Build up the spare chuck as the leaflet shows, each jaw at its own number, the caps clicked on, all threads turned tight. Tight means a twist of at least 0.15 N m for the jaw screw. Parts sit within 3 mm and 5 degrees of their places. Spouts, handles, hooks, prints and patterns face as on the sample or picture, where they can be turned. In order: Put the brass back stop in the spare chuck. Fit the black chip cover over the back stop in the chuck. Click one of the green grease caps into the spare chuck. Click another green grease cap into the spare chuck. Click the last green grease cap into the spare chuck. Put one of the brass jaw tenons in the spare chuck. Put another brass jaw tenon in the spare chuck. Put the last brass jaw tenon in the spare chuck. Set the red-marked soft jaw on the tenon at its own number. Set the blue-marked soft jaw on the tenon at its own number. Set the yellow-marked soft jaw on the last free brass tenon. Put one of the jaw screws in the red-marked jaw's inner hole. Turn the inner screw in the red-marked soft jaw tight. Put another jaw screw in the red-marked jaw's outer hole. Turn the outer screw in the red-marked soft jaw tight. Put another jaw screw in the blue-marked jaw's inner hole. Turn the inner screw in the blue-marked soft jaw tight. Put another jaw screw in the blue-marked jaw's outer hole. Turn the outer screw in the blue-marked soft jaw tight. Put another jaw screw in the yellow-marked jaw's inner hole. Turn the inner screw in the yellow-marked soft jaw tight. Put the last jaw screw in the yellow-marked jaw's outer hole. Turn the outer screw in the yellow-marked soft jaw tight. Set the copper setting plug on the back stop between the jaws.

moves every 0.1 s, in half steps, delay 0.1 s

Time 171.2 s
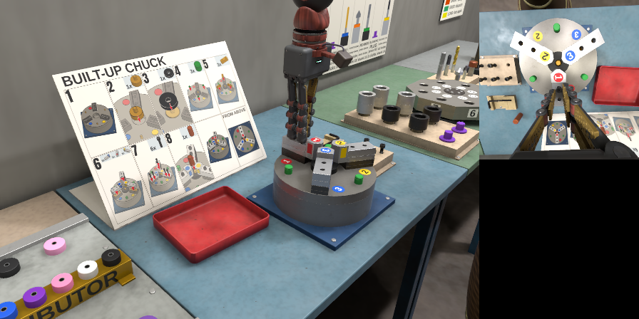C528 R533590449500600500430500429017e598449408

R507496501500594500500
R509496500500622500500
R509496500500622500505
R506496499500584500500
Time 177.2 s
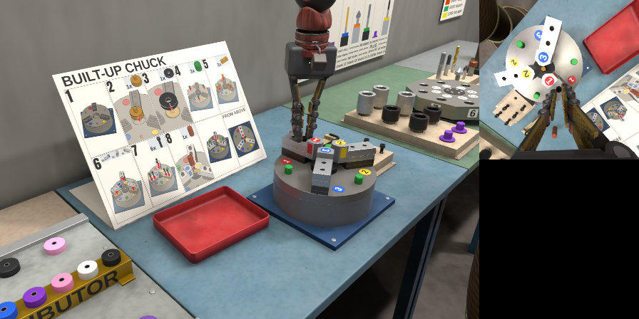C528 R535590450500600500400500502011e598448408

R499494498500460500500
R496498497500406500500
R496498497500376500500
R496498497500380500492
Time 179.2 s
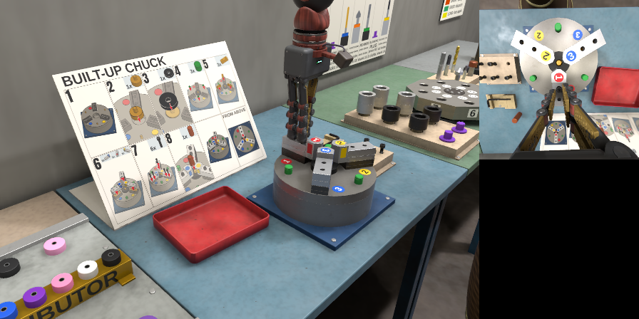C528 R533590449500600500428500430014e598448408

R508496503500622500500
R507496501500620500504
R504494500500584500500
R502494499501532502500
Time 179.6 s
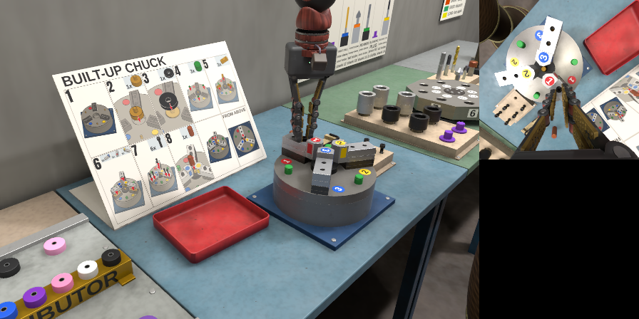C528 R535590450500600500400500502012e598448408

R497496499501460502500
R495496498501406502500
R495498498500376500500
R496498497500378500492
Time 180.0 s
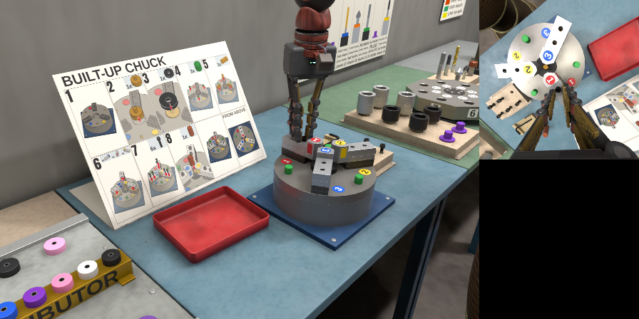C528 R534590450500600500405500468017e598448408

R501498497500418500500
R504496498500470500500
R504496500500540500500
R505496502500594500500
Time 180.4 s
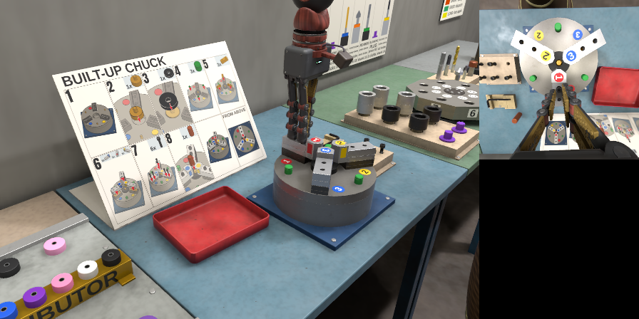C528 R533590449500600500428500430013e598449408

R508494503500624500500
R509494500500622500505
R506494499501584502500
R502494499501532502500
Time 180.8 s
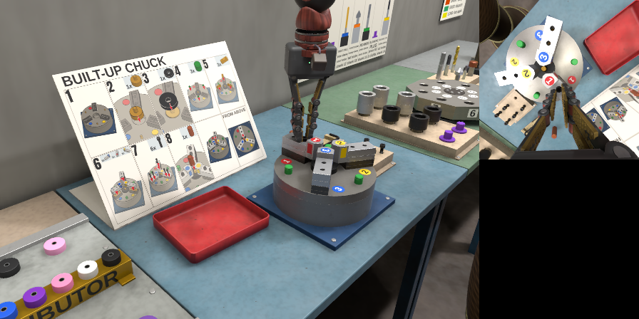C528 R535590450500600500400500502011e598448408

R497494499500462500500
R495496498500406500500
R496498497500378500500
R498498496500380500492
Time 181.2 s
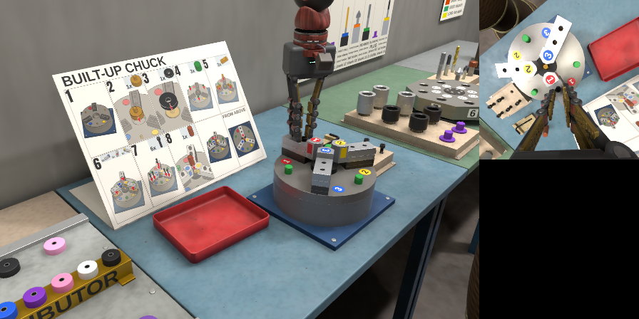C528 R534590450500600500405500468017e598448408

R499498498500418500500
R502498499500468500500
R504496500500538500500
R507496501500594500500
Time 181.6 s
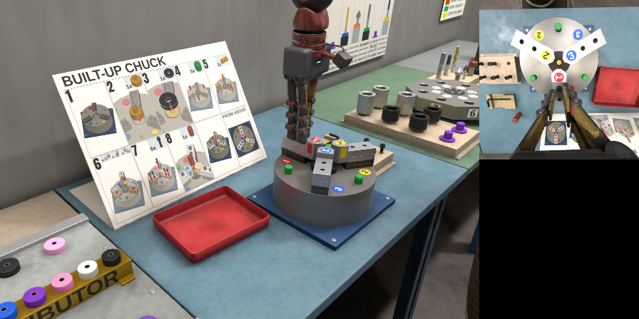C528 R533590450500600500428500430017e598449408

R510496502501624502500
R509496500501622502500
R506496499500580500500
R502494499500532500497
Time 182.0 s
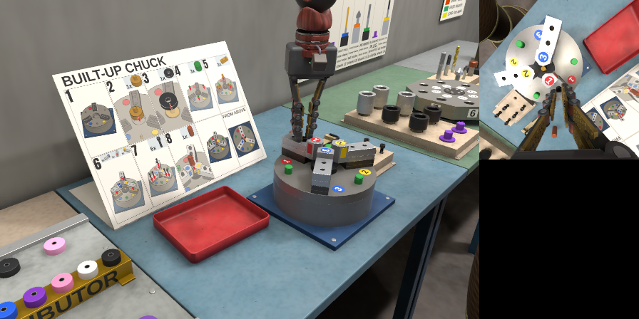C528 R535590450500600501400500502012e599448408

R499494498500506500497
R499494498500500500497
hold
Re493496508
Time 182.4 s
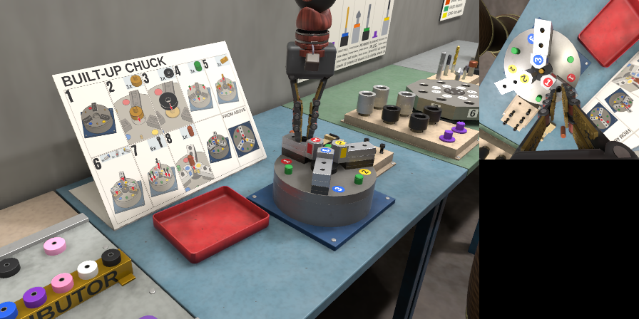C528 R535590450501600500400501509012e598448408

R499494498499498503500
hold
hold
R501494497500502500505
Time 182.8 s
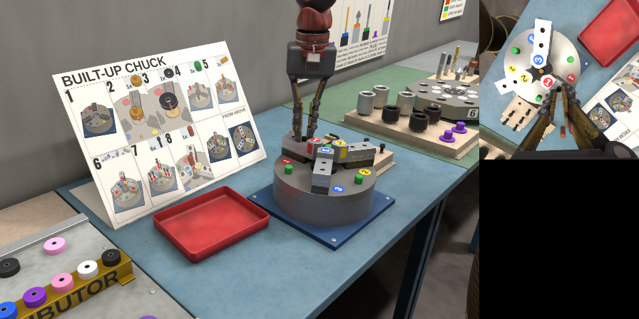C528 R535590450500600500400500508012e598448408

R501492497500496500500
R498494496501454502500
R496494495499406503500
R496496495498376501500
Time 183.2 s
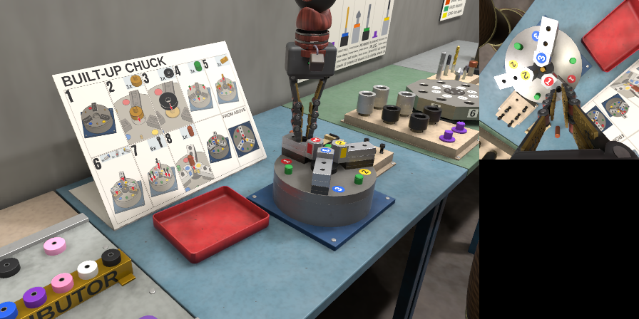C528 R534590450500600501401500490014e598448408

R496498497500378500493
R497500499500416500500
R500496500500470500500
R504496500500540500500
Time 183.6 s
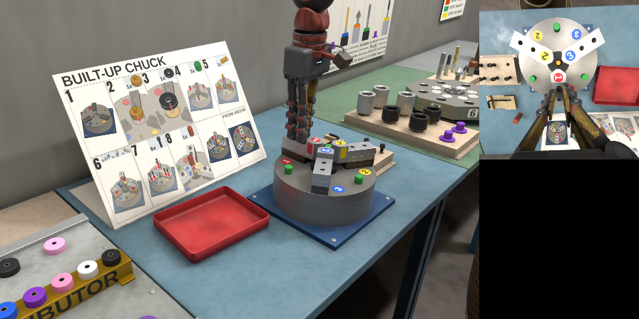C528 R533590449500600500430500428017e598448408

R507494501500594500500
R509496500500622500500
R509494500500622500504
R505494497500584500500
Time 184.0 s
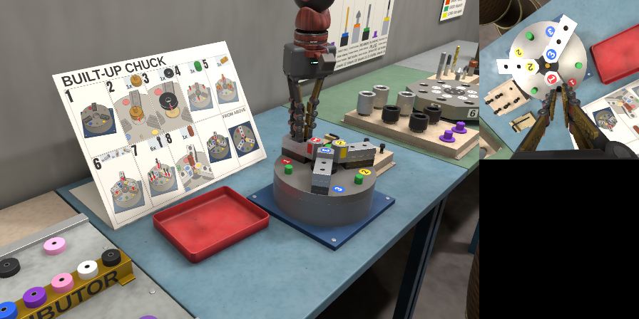C528 R534590450500600500401500483012e598448408

R503494496500532500500
R498494496499462503500
R497498499498406501500
R497500499500378500500
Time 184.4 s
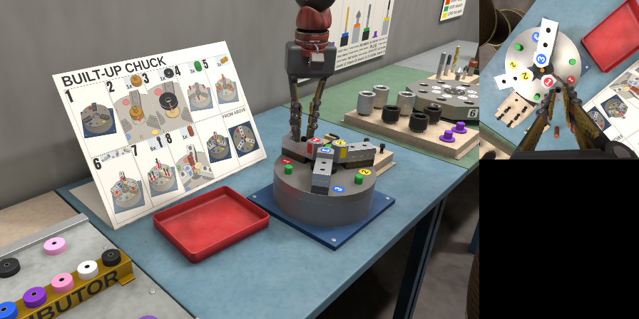C528 R534590449500600500401500489017e598448408

R497498499500380500492
R498496496501418502500
R501496497500470500500
R504496500500540500500
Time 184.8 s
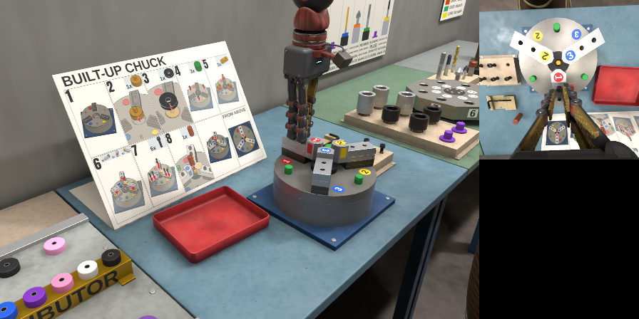C528 R533590449500600500430500429017e598448408

R506496504500594500500
R508496503500622500500
R509494500500620500506
R506494499500582500500
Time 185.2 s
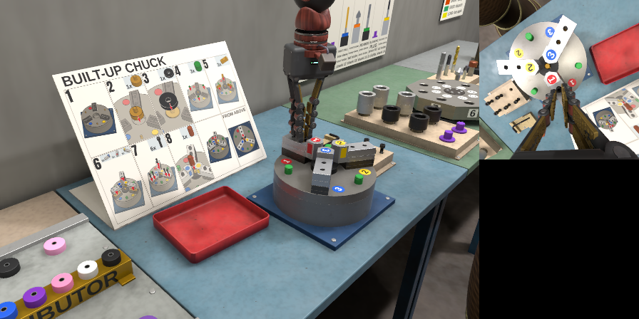C528 R534590450500600500401500484011e598448408

R502494499501530502500
R497494499501460502500
R496498497500406500500
R496498497500378500500
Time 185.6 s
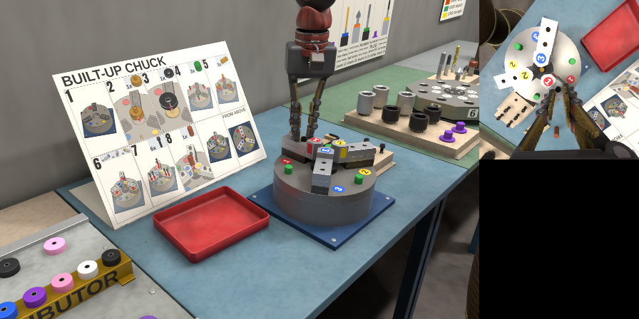C528 R534590450500600500401500489018e598448408

R498498496500380500483
R501498497500418500500
R502498499500470500500
R504496500500540500500
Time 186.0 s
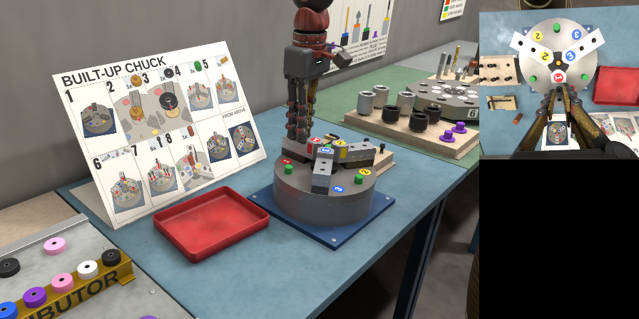C528 R533590449500600500430500429017e598448408

R507496501500594500500
R510496502500622500500
R511496499500622500500
R507496497500582500500
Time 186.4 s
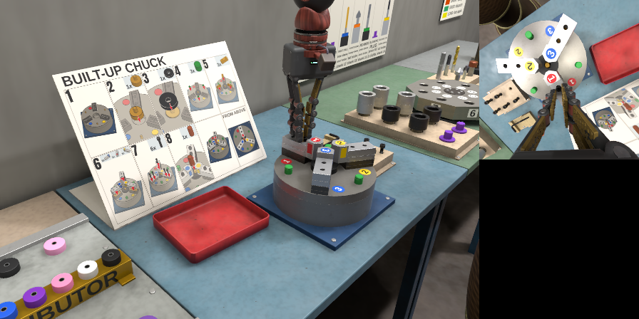C528 R534590450500600500402500483011e598448408

R504496494500536500500
hold
hold
R501490493498504501510
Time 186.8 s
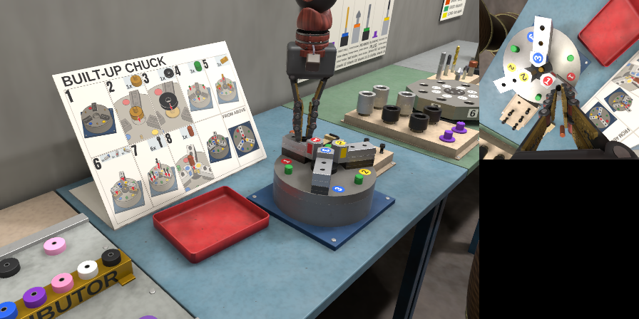C528 R535590451500600501400500508010e598448408

R501486493498506501507
R500484491
R500486491
R503494492
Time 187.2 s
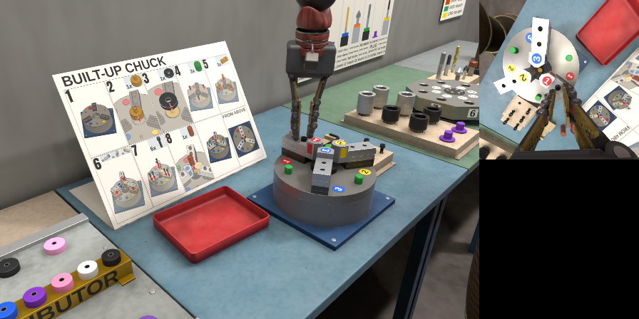C528 R534589450500600501401500510017e599448408

R504504498498496501500
R502508504498466501500
R499502503500434500500
R498498501500416500500
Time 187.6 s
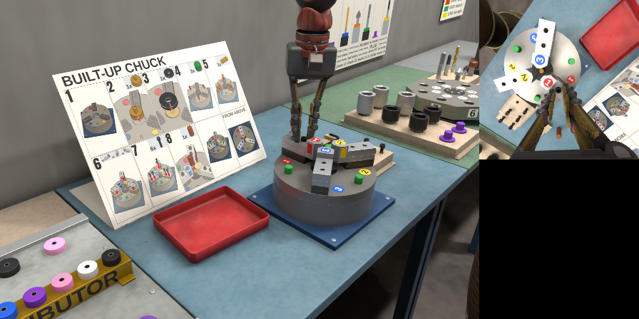C528 R534590450500600500400500496017e598448408

R498496496500414500500
R498496496500414500500
R498496496500418500483
R501496497500442500500
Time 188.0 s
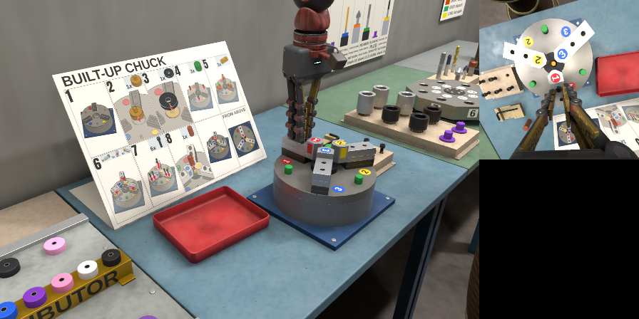C528 R533590450500600500420500440017e598448408

hold
R502496499500510500500
R504496500500530500500
R504496500500526500500
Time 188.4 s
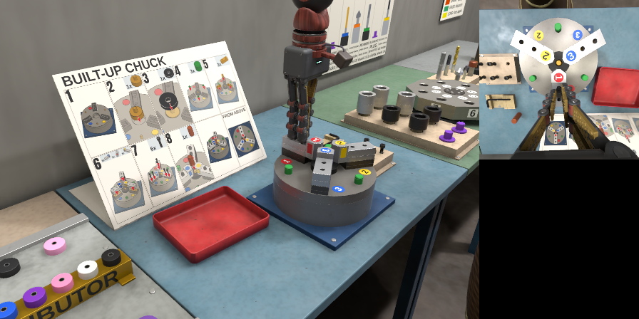C528 R533590449500600500428500431012e598449408

hold
hold
R504496498500504500510
R504494498500506500506
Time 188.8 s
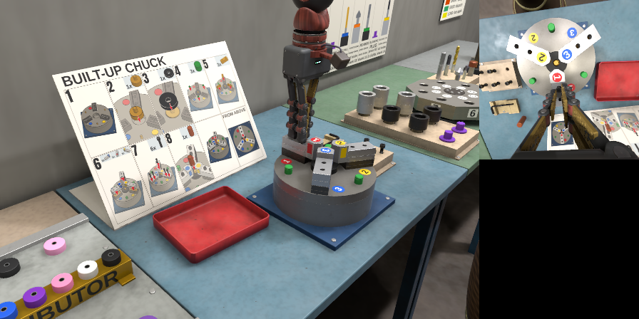C528 R533590450500600500422500437011e598448408

R504494498500506500500
R504494498500502500500
R504496498500488500500
R502500499500476500482
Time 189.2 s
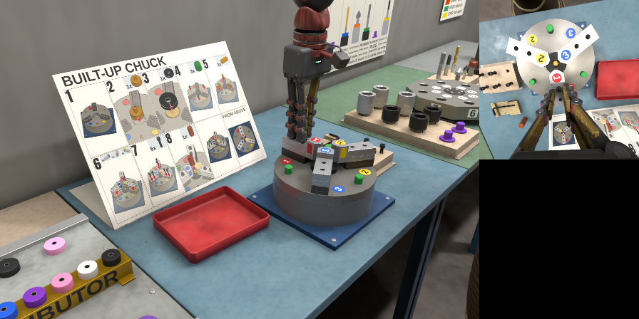C528 R534590449500600500421500438017e598448408

R500500500500478500500
hold
R503498501501514502500
R504498500501532502500
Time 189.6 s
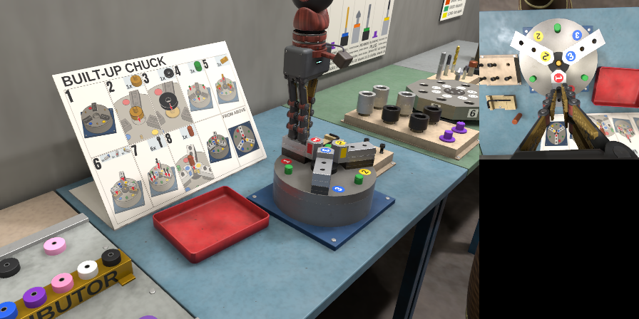C528 R533590449500600500429500430011e597449408

R504498500500528500500
hold
R502498499500504500500
hold
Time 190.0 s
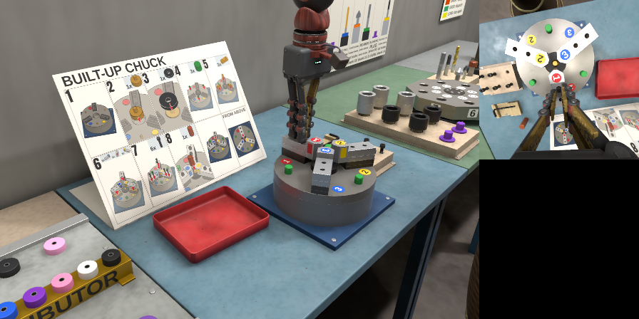C528 R534590449500600500419500441011e598448408

hold
R502498499500502500510
R502498499500502500508
hold
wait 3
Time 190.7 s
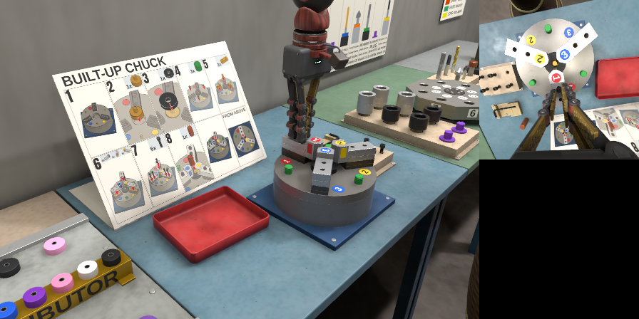C528 R533590449500600500419500441014e598449408

R504496500
hold
hold
R502492499
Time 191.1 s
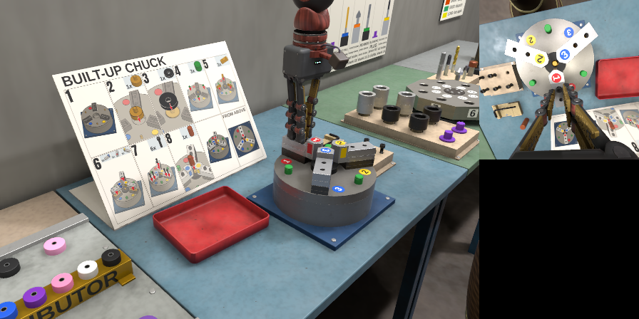C528 R534590449500600500419500442019e598448408

R502486499
R502476499
R512468507500498500505
R527462520
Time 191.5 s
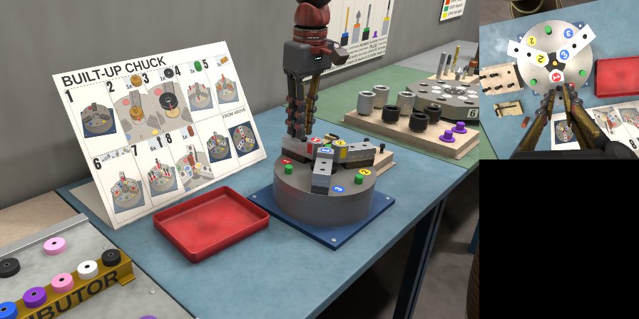C528 R534588449500600500419500442019e599448408

R550470538500496500500
R568484554501494502500
R582504565500492500500
R589520570502490499500
